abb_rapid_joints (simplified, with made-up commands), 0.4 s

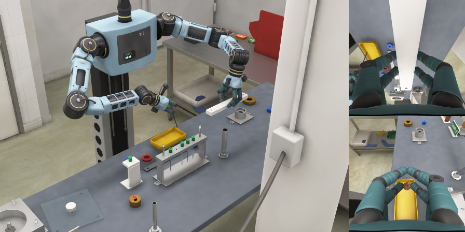R joints 47 45 -84 125 -117 34 -105, 308 63 193, 2 80 -59, 100 -2 -1, 0, tips 19 -6 131, 19 7 130, -19 15 131, -19 -14 131. L joints 68 46 -65 87 -93 89 35, 529 204 255, -1 -26 -97, 100 -3 0, 27, tips 18 21 130, 19 -22 131, -19 -22 131, -19 21 130. Torso joints 814. Base. Camera 1634 -1195 1269, -61 59 -52, 69 72 0
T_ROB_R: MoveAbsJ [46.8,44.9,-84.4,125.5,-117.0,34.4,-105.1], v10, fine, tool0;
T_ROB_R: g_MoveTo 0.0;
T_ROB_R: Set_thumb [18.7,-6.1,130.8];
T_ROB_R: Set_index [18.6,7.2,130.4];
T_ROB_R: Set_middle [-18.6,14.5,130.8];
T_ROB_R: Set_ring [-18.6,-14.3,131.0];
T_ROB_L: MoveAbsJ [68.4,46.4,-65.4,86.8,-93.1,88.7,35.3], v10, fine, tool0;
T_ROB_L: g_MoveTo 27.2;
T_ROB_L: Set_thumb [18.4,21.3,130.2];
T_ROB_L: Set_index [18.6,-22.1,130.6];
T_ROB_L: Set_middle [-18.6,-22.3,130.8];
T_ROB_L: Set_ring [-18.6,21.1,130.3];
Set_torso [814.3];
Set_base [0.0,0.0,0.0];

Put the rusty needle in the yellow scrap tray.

T_ROB_R: MoveAbsJ [43.7,42.7,-87.1,120.8,-117.8,29.6,-110.1], v100, fine, tool0;
T_ROB_R: Set_thumb [18.7,-4.3,129.5];
T_ROB_R: Set_index [18.6,4.2,129.3];
T_ROB_R: Set_middle [-18.6,9.9,129.4];
T_ROB_R: Set_ring [-18.6,-9.8,129.7];
T_ROB_L: g_MoveTo 12.2;
T_ROB_L: Set_thumb [18.3,-2.7,120.2];
T_ROB_L: Set_index [18.6,15.9,109.9];
T_ROB_L: Set_middle [-18.6,15.7,109.3];
T_ROB_L: Set_ring [-18.6,-15.3,109.9];
